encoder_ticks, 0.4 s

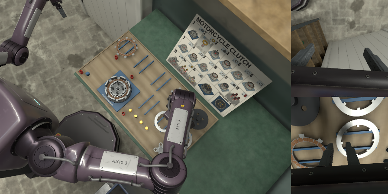R joints 96 66 -124 90 -61 2 35, 451 -416 52, 0 0 -100, -98 18 0, 26. L joints 25 12 8 86 18 -113 -59, 545 369 127, 0 1 -100, 50 87 1, 110. Torso joints 834. Base. Camera 221 -412 1056, 21 15 -97, 60 -80 1
3136,2796,632,3075,1358,2072,2441,26,2335,2184,2136,3023,2255,759,1377,110,834,0,0,2048

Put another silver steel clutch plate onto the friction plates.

3120,2789,632,3068,1373,2068,2443,26,2336,2184,2136,3022,2255,759,1377,110,834,0,0,2048
